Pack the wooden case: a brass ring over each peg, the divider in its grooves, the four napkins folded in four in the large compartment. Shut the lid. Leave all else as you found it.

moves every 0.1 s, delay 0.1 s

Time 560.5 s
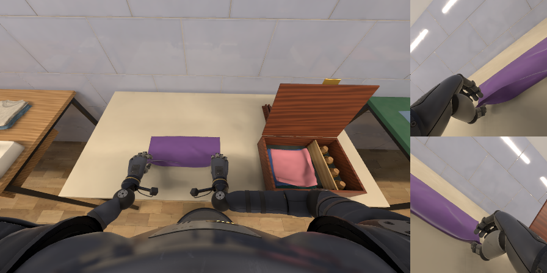C558 R511670320500585553501447585019t515530624i521564625m504564625r488565622l473567609e589620266 L430669321500585553499553415019t515470624i521436625m504436625r487435622l472433610e390607214 E500557

Lt500501500
Rt500497500i500504500m500503500r500503500l500503500 L500499499t500503500i500496500m500497500r500497500l500497500
hold
hold
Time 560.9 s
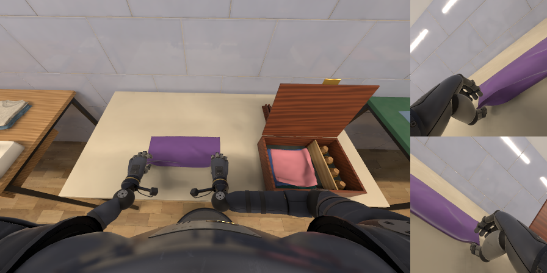C558 R511669320500585553501447585026t515526624i521568625m504568625r488568622l472570609e589620266 L430669321500585553499553415027t515474624i521432625m504432625r488432622l472430610e389607214 E500557

hold
R500499499t500496500i500503500m500503500r500503500l500503500 L500500499t500504500i500497500m500497500r500497500l500497500
R500499497 L500499497
R501499494t500496500i500503500m500504500r500504500l500503500 L499499494t500504500i500497500m500497500r500497500l500497500
R502499490m500502500l500502500 L498499490t500502500
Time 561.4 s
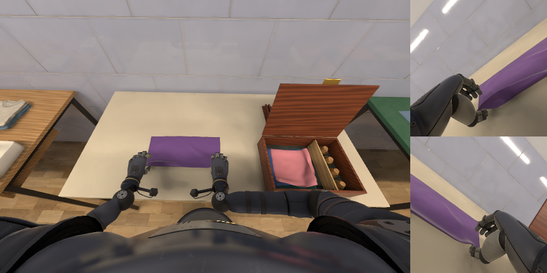C558 R512669319500585553501447585035t515522624i521572625m504572625r488572622l472574609e589620265 L430669320500585553499553415036t515479624i521428625m504428625r488428622l472426610e389606213 E500557

R503498486m500502500l500502500 L497498486t500502500m500498500r500498500l500498500
R503498483 L497497484i500499500
R503497483499499500500t500498500i500501500m500501500r500501500l500502500 L497497484499501500500i500499500m500498500r500498500l500498500
R502494486498497500500m500501500l500501500 L497494487498503500500t500501500
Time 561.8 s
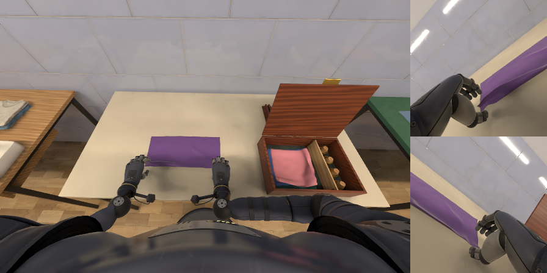C558 R513668313500585553500447585038t515520624i521573625m504574625r488574622l472576609e591621263 L429668314501585553499553415039t515480624i521426625m504426625r488426622l472424610e388604209 E500557

R502490492496496499500i500502500m500501500r500502500l500501500 L498491492496505501500t500502500i500498500
R501487498494494499500m500501500l500501500e513490509 L500487499494507501500
R500485502493492500500t500499500i500502500m500502500l500502500 L501485504493508501500m500499500r500499500l500499500
R500483503492490499500 L501483506492509501500
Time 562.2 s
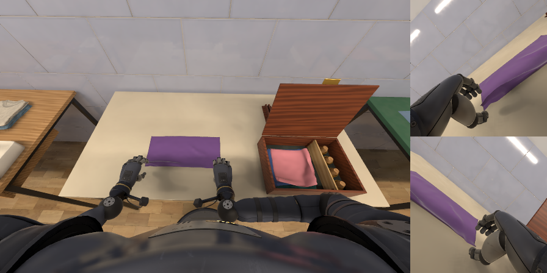C558 R513664310497588547493453588041t515519624i521575625m504575625r488576622l472578609e595618264 L429663311504588547491547412042t515482624i521425625m504425625r488425622l472423610e381596211 E500557

R499482504492490499500t500498500r500501500 L502483506492510501500t500501500i500499500m500498500r500498500l500498500
R498484504493490499500 L503484507493511501500
R498487504494491499500 L503487507494509501500t500501500
R499493502 L501493504496505501500
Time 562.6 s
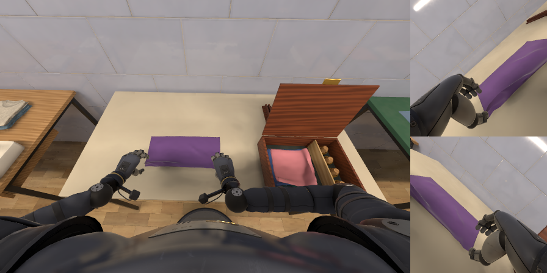C558 R512657311493593536479463591044t515517624i521576625m504576625r488577622l472579609e602612268 L430657314509593536477537410044t515482624i521424625m504423625r488423622l472421610e370584224 E500557

R500498500499498500500
L500499499
hold
R499499501499498500500i500501500m500501500r500501500l500501500 L502499502500502500500t500501500i500499500l500499500
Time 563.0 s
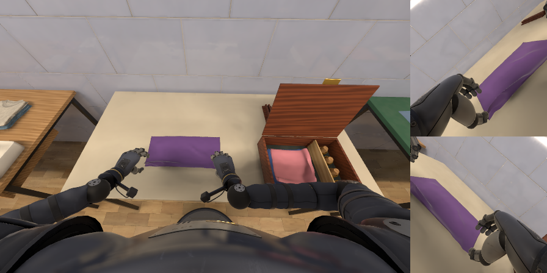C558 R512656311492594534476465591044t515517624i521576625m504576625r488577622l472579609e603610270 L430655314509594533474535410045t515483624i521424625m504423625r488423622l472421610e368580228 E500557

R496497504497493499500 L505497508498507501500
R493495506496489498500t500499500i499502500m500501500r500502500l500502500e504487516 L508496514496512503500t500502500i500499500m500499500r500499500
R491496506496486497500m500501500e504485519 L510496517495514503500
R490496506496485497500t500498501m500501500e503485518 L511496517496514503500i500499500m500498500r500498500l500499500
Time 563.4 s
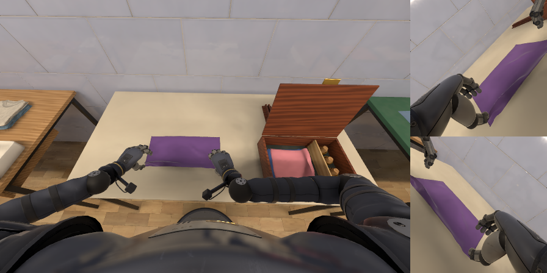C558 R509654312490596528461471587046t515516624i521578625m504578625r488579622l472581609e605605276 L433654319511596527459529413047t515484624i521423625m504422625r488422622l472420610e366577237 E500557

R490496506496486497500i500501500e501486517 L511496516496515503500m500499500
R490497505496486497500t500498500m500501500r500501500l500501500e500485518 L512496516496515503500t500501500i500498500m500499500l500498500
R489497505496485497500m500501500 L512496518497514503500e502494530
R489497506496485497500i500501500m500502500r500502500l500502500 L513496518497514503500t500502500m500499500r500499500e504496529
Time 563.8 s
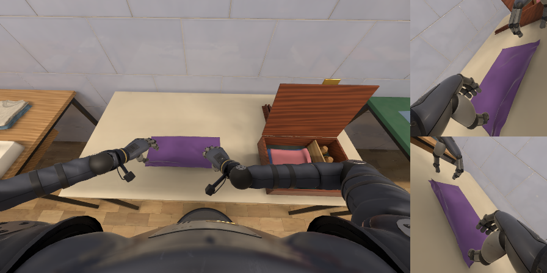C558 R505653314490597521444477579049t515514624i521579625m504579625r488579622l472581609e605601282 L438653325511597520442523422049t515485624i521421625m504421625r488421622l472418610e366574247 E500557

R490497506496486497500 L512497517496515503500e505494531
R490498506496486498500t501499500i500502500 L512497517496515503500i500499500m500498500r500498500l500499500e507494532
R489497506496485498500 L512496517496515503500m500499500e508492532
R489497506496485497500t500499500m500501500r500501500l500501500 L513496517496515503500t501501500i500498500m500499500l500499500e510494531
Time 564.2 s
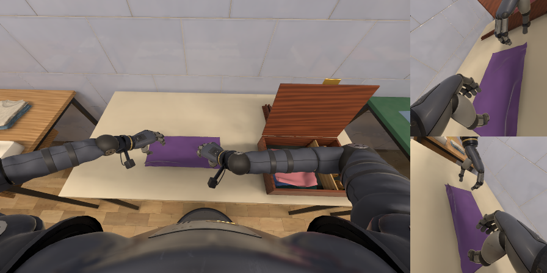C558 R500652317490599513427484566051t515514624i521580625m504580625r488581622l472583609e603593290 L443652332510599512425516435052t514487624i521420625m504420625r488419622l472417610e368572261 E500557

R489497506496486497500t500499500 L513496517497514503500m500499500e512499528
R489498506496486497500t500498500i500501500m500502500r500502500l500501500 L513498516497514503500t500502500r500499500l500499500e513503526
R487499505497486497500 L514499516497515503500m500499500
R485501506498486498500i500502500l500501500 L516501516497514502500i500499500m500499500r500498500l500499500
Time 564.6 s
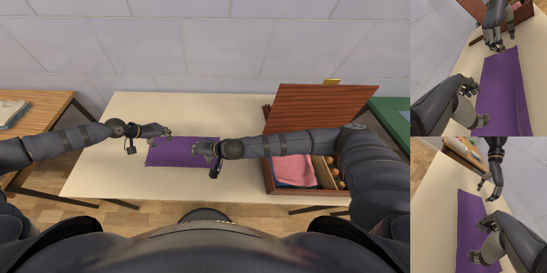C558 R496651319493600505413491549054t515512624i521581625m504582625r487582622l472584609e598584301 L448651340507600505412509453054t515488624i521419625m504419625r488418622l472416610e373571273 E500557

R481505507498487498500 L519504516498513502500m500499500
R479508506498487498500t500499500m500501500r500501500l501501500 L521507516499513502500t500501500i500499500m500499500l500499500
R477509506499487498500 L521509516500513502500m500499500
R476509506500488498500t500499500i500501500l500501500 L521509516500512502500t500501500i500499500m500499500r500499500l500499500
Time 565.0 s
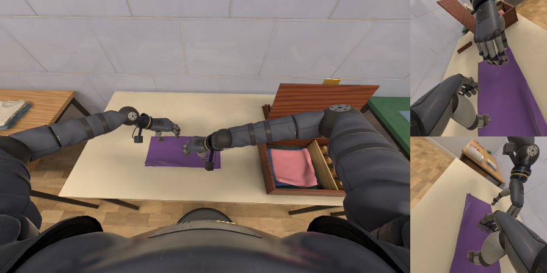C558 R487654321496600501405496530056t515511624i521583625m504583625r487583622l472585609e588576310 L456654347505600501404505472056t515489624i521418625m504418625r488417622l472415610e382576285 E500557

R476509505500488498500t500499500l500501500 L522510515500512502500t500501500m500499500
R477509506499488498500t500499500i500501500m500501500r500501500l500501500 L522510515500512502500t500501500i500498500m500499500l500499500
R478509507499488498500t500499500e459484511 L521509515500512503500t500501500m500499500
R480508506500490498500e468495505 L519508514500511502500
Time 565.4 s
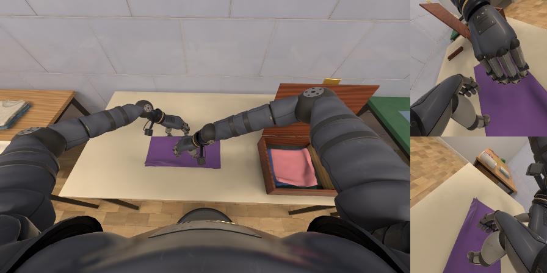C558 R477658324499600500401499512058t515510624i521583625m504583625r487584622l472587609e570568317 L466658353502600500400502490058t515490624i521416625m504417625r487416622l472414610e394582295 E500557

R485506503500492499500e480505501 L514506510500508501500
R491504501500495499500e491507499 L509504505500505501500
R496501500500498500500e497505499
hold
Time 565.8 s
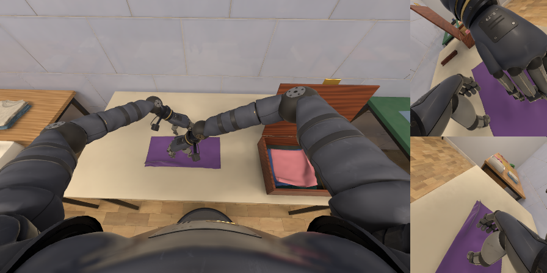C558 R471661325501600500400501501059t515510624i521584625m504584625r487584622l473587609e560569318 L471660357500600499400500501059t515490624i521416625m504416625r487416622l472413610e405584301 E500557

L499500500
hold
R500501500 L500501500
R500504500 L500503499
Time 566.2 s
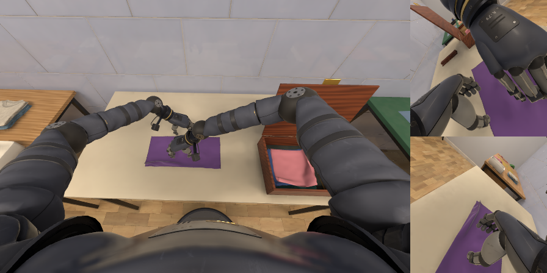C558 R471661326501600500400501501059t515510624i521584625m504584625r487584622l473587609e561569318 L471661357500600500400500501059t515490624i521416625m504416625r487416622l472413610e405584301 E500557

R500507499e502511497 L500507499
R500512498e505520494 L500512500
R501515498l500499500e504522493 L501515500i500501500l500501500
R501516498 L501516499
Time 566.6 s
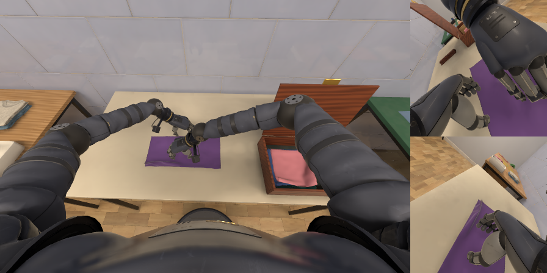C558 R471666325501600500400501501059t515510624i521584625m504584625r487584622l473586609e562576316 L471665357500600500400500501059t515490624i521416625m504416625r487416622l472414610e407587301 E500557

R500515498 L500516499
R499514498 L500513499
R500512499 L500511499
R500510499 L500510500
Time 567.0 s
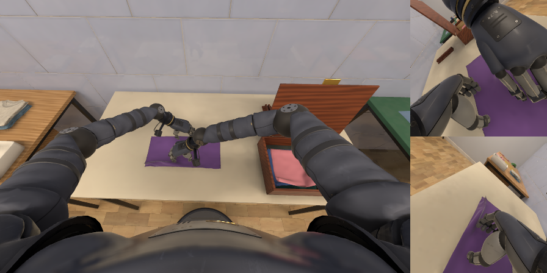C558 R471671324501600500400501501059t515510624i521584625m504584625r487584622l473586609e561580315 L471671357500600500400500501059t515490624i521417625m504416625r487416622l472414610e409589300 E500557

R500508500 L500508500
R500505500 L500506500
R501504500
Lt500499500m500500501
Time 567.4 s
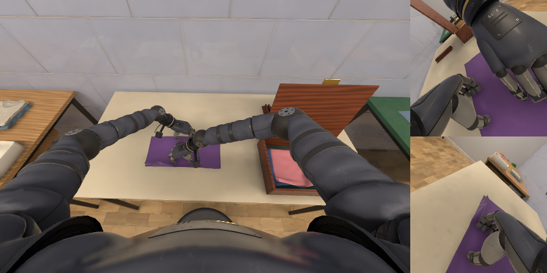C558 R470674325500600500400500501059t515510624i521583625m504583625r487584622l473586609e560583314 L471674357500600500400500501059t515490624i521417625m504417625r487416622l472414610e411592301 E500557

Rt500501500 L499503500
hold
Rm501501501
Rt500506500i500495500m500495500r500495500l500495500 Lt500494500i500506500m500505500r500505500l500504500
hold
Ri500495500r500495500l500495500 Lr500505500
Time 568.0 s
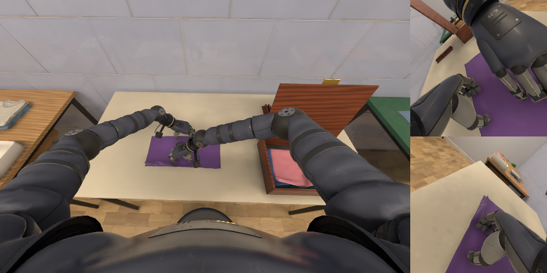C558 R470674325500600500400500501055t515511624i521581625m504581625r487582622l473582609e560583314 L471674357500600500400500501054t515488624i521420625m504419625r488419622l472417610e411592301 E500557

Rt500505500i500495500m500496500r500495500l500495500 Lt500496500i500505500m500504500r500505500l500503500
Ri500495500m500496500r500495500l500495500 Lt500496500i500505500m500504500r500505500l500503500
Rt500505500i500495500m500496500r500495500l500495500 Lt500496500m500504500r500505500l500503500
Ri500495500m500496500r500494500l500495500 Lt500496500i500504500m500504500r500506500l500503500
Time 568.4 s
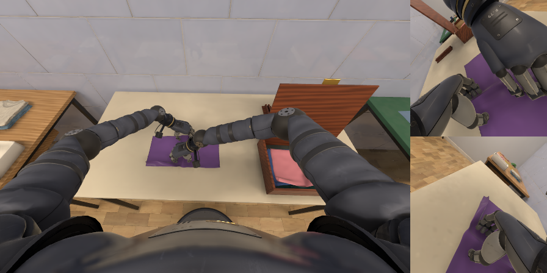C558 R470674325500600500400500501045t515515624i521576625m504576625r487575622l472575609e560583314 L471674357500600500400500501044t514484624i521426625m504425625r488426622l472421610e411592301 E500557

Rt500505500i500495500m500496500r500494500l500495500 Lt501496500i500504500m500504501r500506500l500503500
Rm500496500r500494500l500495500 Lt501495500i500504500m500504501r500506500l500503500
Rt501505500i500496500m500496500r500494500l500495500 Li500504500m500504500r500506500l500504500
Rt501505500i500496500m500496500r500494500l500495500 Lt500495500i500504500m500505500r500506500
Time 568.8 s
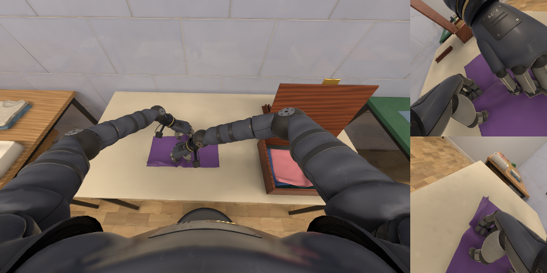C558 R470674325500600500400500501038t515518624i521572625m504571625r487567622l472569609e560583314 L471674357500600500400500501035t515480624i521430625m504430625r488433622l472425610e411592301 E500557

Rt500505500i500496500m500496500r500494500l500495500 Lt500495500i500504500m500504500r500506500l500504500
Rt500505500i500496500m500496500r500494500l500495500 Lt500495500i500504500m500504500r500506500l500504500
Rt500505500i500496500m500496500r500494500l500495500 Lt500495500i500504500m500504500r500506500l500504500
Rt500506500i500496500m500496500r500494500l500495500 Lt500495500i500504500m500504500r500506500l500506500
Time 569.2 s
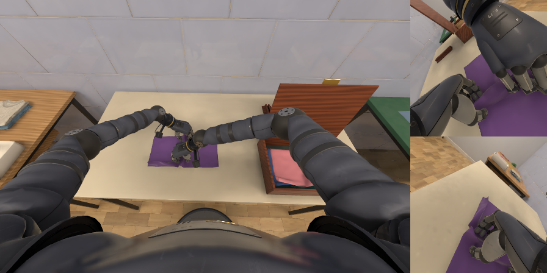C558 R470674325500600500400500501029t515522624i521567625m504566625r487559622l472562609e560583314 L471674357500600500400500501026t515476625i521435625m504435625r488441622l472430610e411591301 E500557

Rt500506500i500496500m500496500r500494499l500495500 Lt500495500i500504500m500504500r500506499l500506500
Rt500506500i500496500m500496500r500494499l500494500 Lt500494500i500504500m500504500r500506499l500506500
Rt501507499i501496500m500496500r500494500l500494500 Lt500494500i500505500m500504500r500506500l500507500
Rt501507499i501496500m500496500r500495500l501494500 Lt500493499i500505500m500504500r500505500l500507500
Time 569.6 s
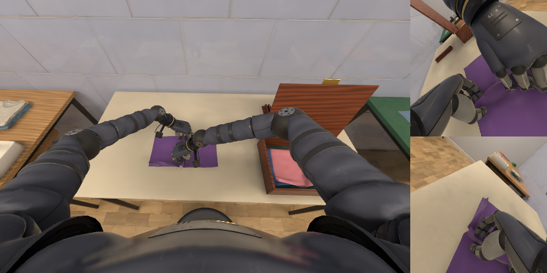C558 R471674325501600500400501501021t514527625i521563625m504561625r487553621l472556609e560583314 L471674357500600500400500501018t515472625i521439625m504439625r487447621l472437610e411591301 E500557

Rt501506500i500496500m500496500r500495500l501494500 Lt501493499i500505500m500504500r500505500l500507499
Rt500505500i500496500m500496500 Lt501493500i500506500m500504501l501507499
Rt500505500i500496500m500496500 Li500506500m500504500l501506500
Rt500506500i500495500m500496500 Lt500493500i499507500m500505500l500505500
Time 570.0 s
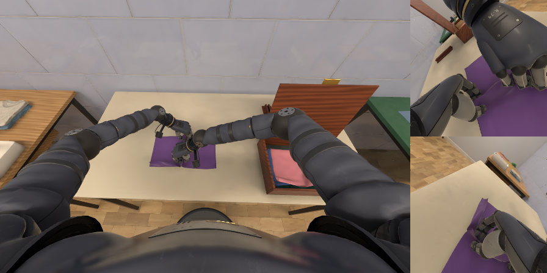C558 R470674325500600500400500501009t515533624i521558625m504556625r487548622l473550609e560583314 L471673357500600500400500501008t515467625i522444626m504444626r487453622l473447609e411591301 E500557

Rt500506500i500495500m500496500 Lt500497499i499507499m500506500l500504500
Rt500507500i500495500m500495500 Li500508498m500506500
Rt500502500i500494500m500495500 Lm500507499
Ri500494499m500494500 Lt501489497i500505498m500502498
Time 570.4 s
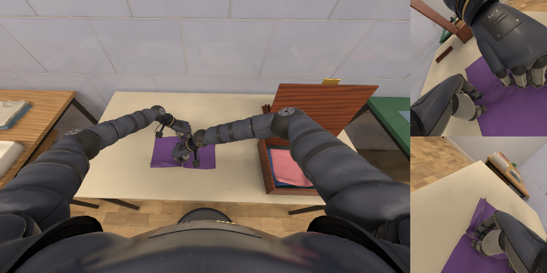C558 R470673325501600500400500501003t514535625i521554626m504553626r487548622l473549609e560582314 L471673358500600500400500501005t515469626i522449626m504448626r487453622l472451609e411591301 E500557

Ri500493498 Lt502478493i498509496m500503497
Rt501515496i499494498m501497498 Lt503468488i498515494m501506496
Rt503527491i498489496m501495497 Lt504466486i498518492m501508496
Rt504536485i498485493m501492495
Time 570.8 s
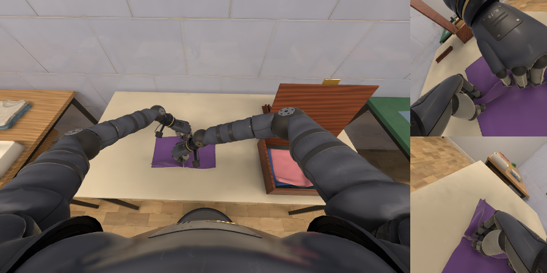C558 R470673325500600500400500501000t515536625i521551626m504551626r487547622l473549609e560582314 L471673358500600500400500501000t515464625i525451625m504448626r487453622l473451609e411591301 E500557

Li494515493
Ri499483492 Li498517493m500509496
hold
Lt505469486
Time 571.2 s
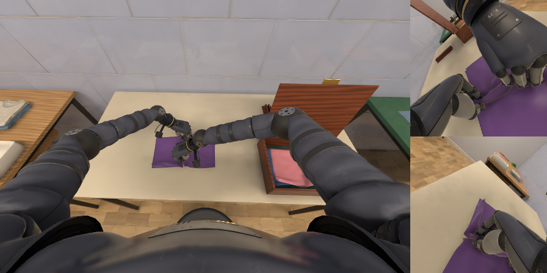C558 R470673325500600500400500501000t515538625i522551626m503551626r487547622l473549609e560582314 L471673357500600500400500501000t513463625i520450626m503448626r487453622l473451609e411591301 E500557

Li499517492
L499504500
hold
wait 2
R501501499 L499501500e499496502
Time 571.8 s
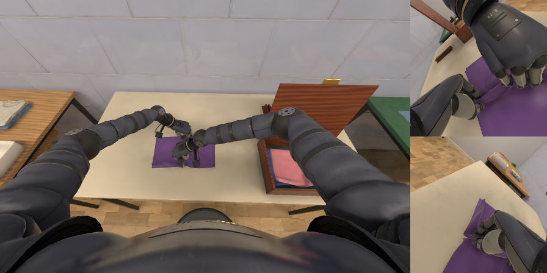C558 R470673325500600500400500501000t515538625i522551626m503551626r487547622l473549609e560582314 L471674357500600500400500501000t513463624i520449626m503448626r487453622l473451609e411591301 E500557

R501497499 L499496500
R501490499 L500489500
R501483499 L500483499
R501479499500499500500 L500480498500499500500
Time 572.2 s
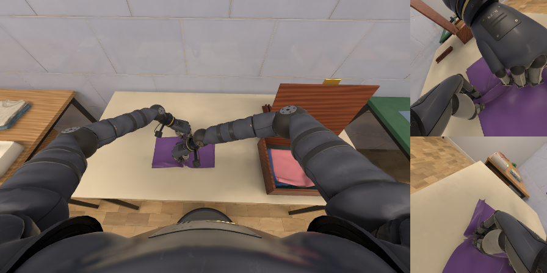C558 R471671324501600500400501501000t515539625i522551626m503550625r487547622l473549609e561581314 L471671357500600500400500501000t513463624i520449626m503448626r487452622l473451609e409589300 E500557

R501478498e506484505 L501479498
R502477498500499500500e504482506 L501478499500499500500
R503477497500498500500 L501478498500499500500
R504477495500498500500 L501476496500498500500
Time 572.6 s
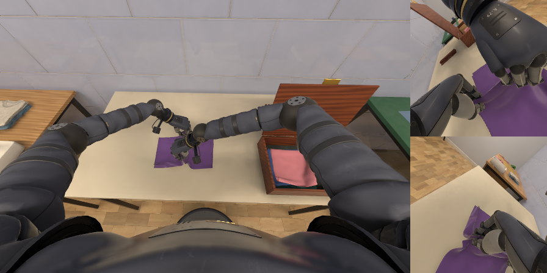C558 R472660324501600500400501500000t515539625i522552626m503550625r487547622l473549609e564572317 L471661356499600500400499500000t513463624i520449626m503448626r487453622l473451609e403583301 E500557

R504476494500498500500 L502476494500498500500
R505475493500498500500 L502475494500498500500
R506475493499497500500 L503475494499497500500e490484500
R505475494499497500500 L503475495500497500500e490483500
